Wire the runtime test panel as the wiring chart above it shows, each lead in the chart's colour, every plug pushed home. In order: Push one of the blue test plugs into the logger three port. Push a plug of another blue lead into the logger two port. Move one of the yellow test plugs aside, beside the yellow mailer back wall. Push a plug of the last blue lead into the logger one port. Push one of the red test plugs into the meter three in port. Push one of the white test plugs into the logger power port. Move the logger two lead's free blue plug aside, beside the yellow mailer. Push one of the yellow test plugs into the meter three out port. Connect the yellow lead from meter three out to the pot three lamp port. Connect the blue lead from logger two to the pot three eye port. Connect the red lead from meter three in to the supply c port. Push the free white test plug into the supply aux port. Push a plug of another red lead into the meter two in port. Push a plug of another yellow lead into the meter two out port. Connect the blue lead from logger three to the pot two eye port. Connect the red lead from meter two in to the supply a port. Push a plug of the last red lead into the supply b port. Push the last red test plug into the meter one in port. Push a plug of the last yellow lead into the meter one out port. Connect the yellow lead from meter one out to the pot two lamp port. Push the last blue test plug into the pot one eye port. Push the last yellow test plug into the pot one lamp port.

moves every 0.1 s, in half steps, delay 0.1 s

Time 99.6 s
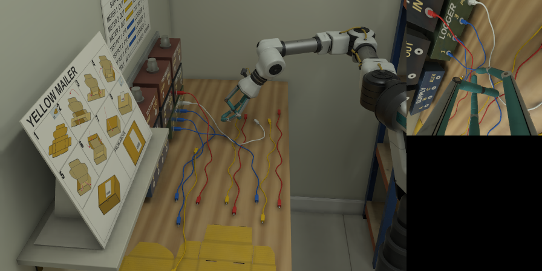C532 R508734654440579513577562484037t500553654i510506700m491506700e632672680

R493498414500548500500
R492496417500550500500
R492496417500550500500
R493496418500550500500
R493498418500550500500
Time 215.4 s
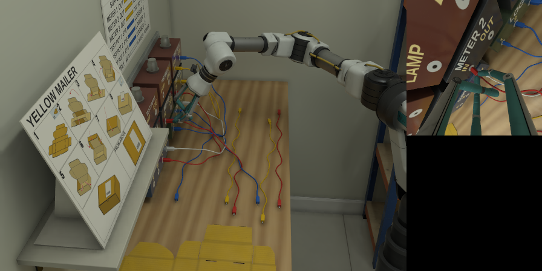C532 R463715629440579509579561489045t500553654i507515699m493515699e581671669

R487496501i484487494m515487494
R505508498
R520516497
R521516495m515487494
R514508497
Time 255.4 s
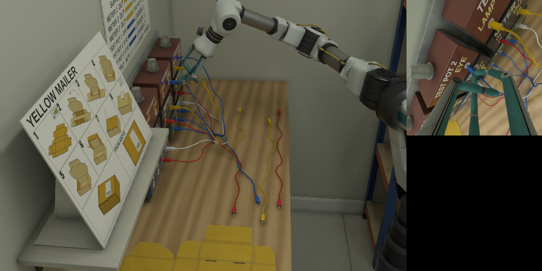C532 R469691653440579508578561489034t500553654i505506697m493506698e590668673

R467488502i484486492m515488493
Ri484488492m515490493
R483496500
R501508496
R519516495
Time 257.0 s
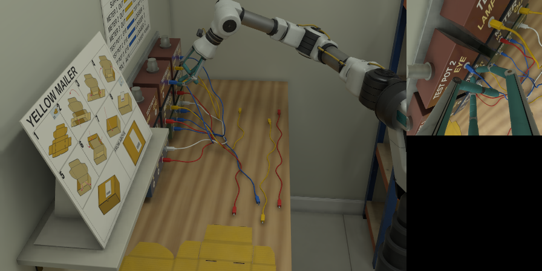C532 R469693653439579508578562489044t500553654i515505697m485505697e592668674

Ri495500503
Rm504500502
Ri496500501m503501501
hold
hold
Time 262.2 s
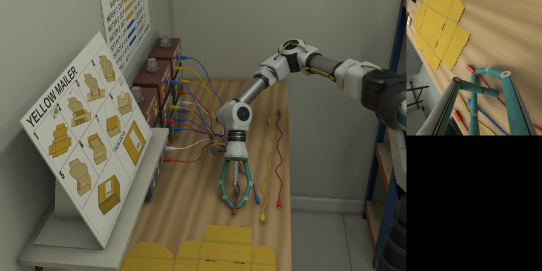C532 R515755554494578438508562578036t500553654i509505700m492505700e575677665

hold
hold
Ri483489492m517489492
Ri483488492
Ri484490493
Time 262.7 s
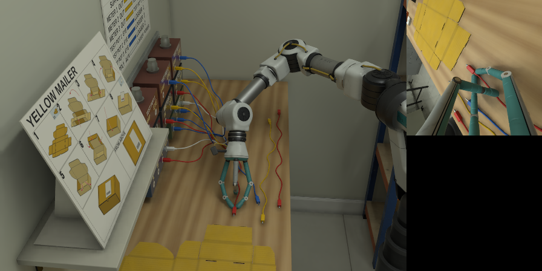C532 R515757555494579438508562578032t500553654i507499697m493498698e575677665

Ri486499495m515499495
Rm514502496
Ri486501496
hold
hold
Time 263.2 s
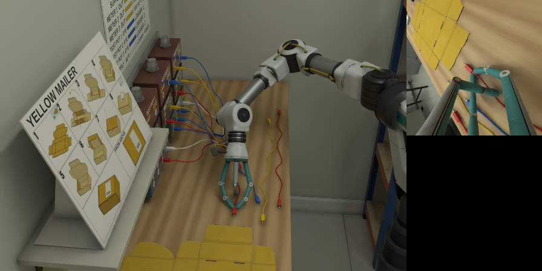C532 R515757554494579438508562578032t500553654i507500698m493500698e575677665

hold
R503476499
R503454499500502500500
R503440499500514500500
R504440500500526500500
R502448501500538500500
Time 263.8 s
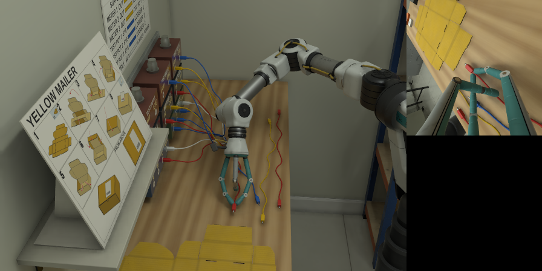C532 R514750555491579439511562578032t500553654i507501698m493500698e577675667

R497456503500544500500
R492464505500548500500
R486470509500550500500
R480474512500550500500
R478480513500550500500
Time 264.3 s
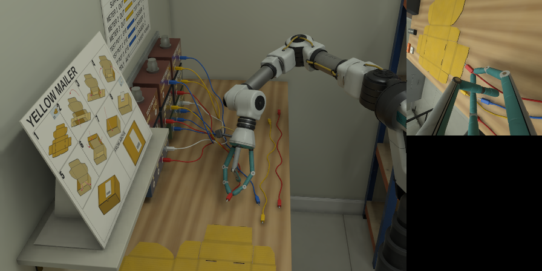C532 R511742557472578445536562570032t500553654i507501698m493501698e582673669

R475486514500550500500
R473490513500550500500
R471492514500550500500e484486492
R472494512500550500500
R472496512500550500500
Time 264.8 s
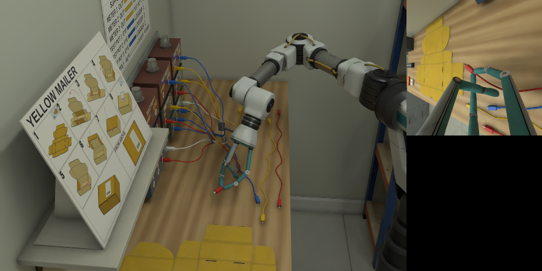C532 R504740561454578458558562553032t500553654i507501698m493501698e579671668

R472496512501550498500
R469496509502550501500
R467498508502550501500
R467498507502550501500
R468498505500550500500
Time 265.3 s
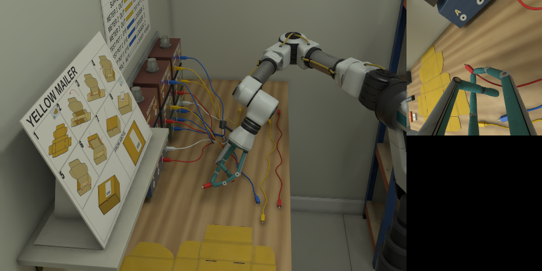C532 R496740565443579477573562529032t500553654i507501698m493501698e570668662

R466500504500550500500e444488452
R464500503500550500500e441486447
R465500501500550500500
R461502502502548501500
R438506506502538501500
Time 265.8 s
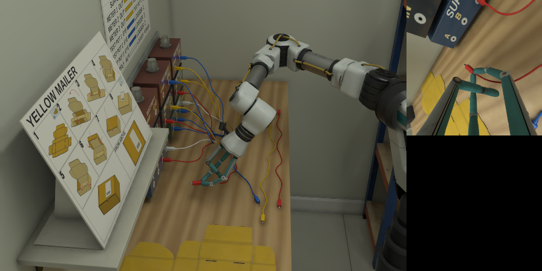C532 R488741567439579498579561501032t500553654i507501698m493501698e557666651

R414510511502526501500
R400512515500514500500
R400514515e481506478
R427508510
R459502506
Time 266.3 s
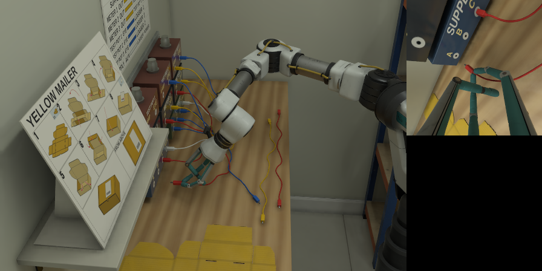C532 R468744571439579508578561489032t500553654i507501698m493501698e551667643

R487498501
hold
R501498498
hold
hold
R487498499
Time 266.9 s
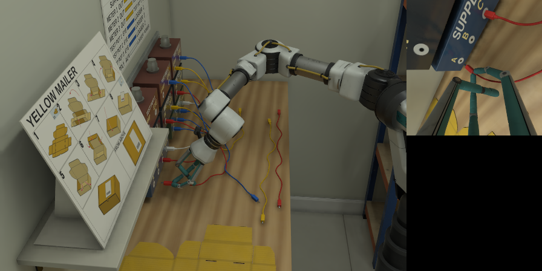C532 R466744571439579508578561489032t500553654i507501698m493501698e550667642

R474500501502502501500
R470504501
R475506499
R482506497
R484504498
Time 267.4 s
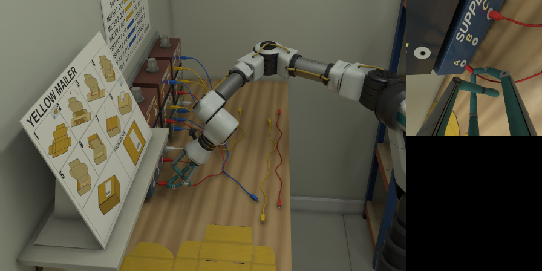C532 R461745571439579509578562489032t500553654i507501698m493501698e548668640

R485496500
R487488501
R489486502
hold
R496494500499500502500
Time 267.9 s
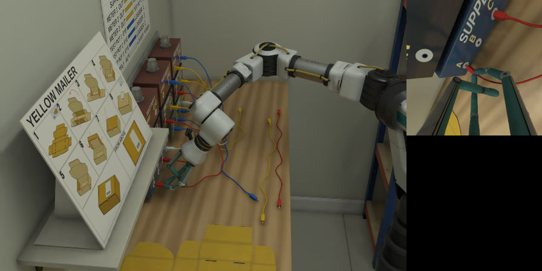C532 R459745571439579509578561489034t500553654i507504699m493505699e548668639

hold
hold
hold
R491492501
R487488501
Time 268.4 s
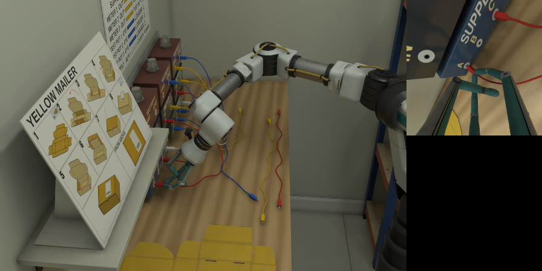C532 R458744571439579509578562489034t500553654i507505699m493505699e548668640

R478484502
R471484504
R466484504
R466486506i486489494m514490494
Ri486488494m514489494
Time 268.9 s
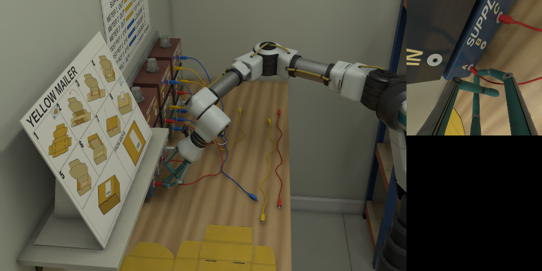C532 R456742571440580509579561489042t500553654i508513699m493512699e547667638

R481498503
R502508501
R518516498i485485494
R520516499i485487494
R513508499
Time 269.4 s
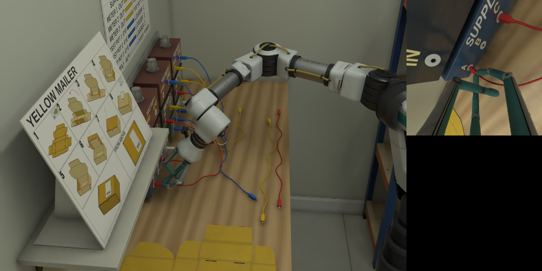C532 R457744571439579508578561489034t500553654i507505699m494505698e548668639

hold
hold
hold
Ri503502500m497502500
Ri505504500m495504500
Ri507505500m494505500
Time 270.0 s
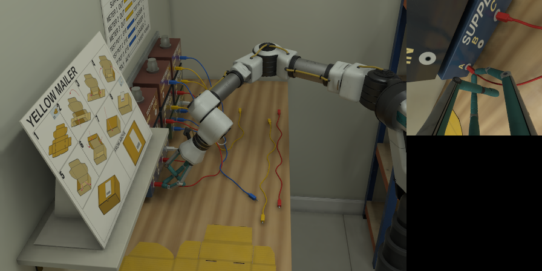C532 R457744572439579509578562489038t500553654i510506698m490506698e548668639

Ri504503500m496503500
Ri499499501m500499501
Rm503498501
Ri497498501m503498501
hold
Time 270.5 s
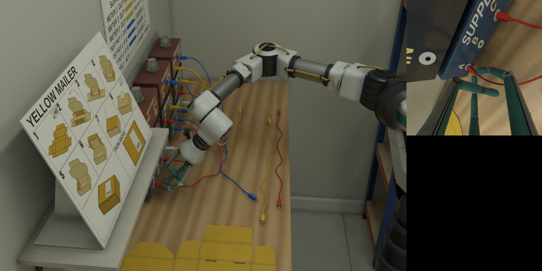C532 R457745572439579509578562489038t500553654i510506700m490506699e548668639

Ri499499500
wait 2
R519484497e503490503
R539474494
R575468489
R606474486
R625478482500496500500
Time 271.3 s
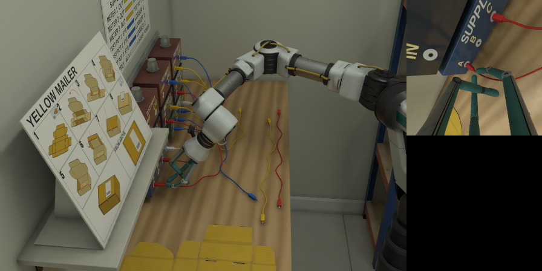C532 R465741571439578509578562489038t500553654i510506700m490506699e550666643

R631482484501492498500e531492536
R616486489501480498500
R600488498501466498500
R585490503500456500500
R581490508500452500500
